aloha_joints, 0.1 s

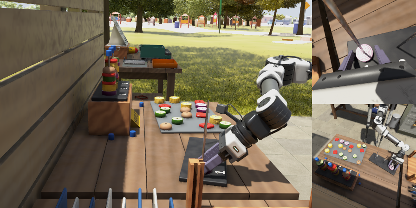R joints 22 89 -98 76 -135 81 92, 959 86 30, 61 -36 -71, -51 -86 0, 61. Torso joints 569. Base. Camera 1359 780 403, -34 -90 -26, -94 34 3
[0.382, 1.552, -1.712, 1.331, -2.351, 1.414, 1.611, 0.55, 0.569, 0.000, 0.000, 0.000]

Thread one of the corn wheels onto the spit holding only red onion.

[0.382, 1.553, -1.711, 1.339, -2.351, 1.420, 1.616, 0.55, 0.569, 0.000, 0.000, 0.000]
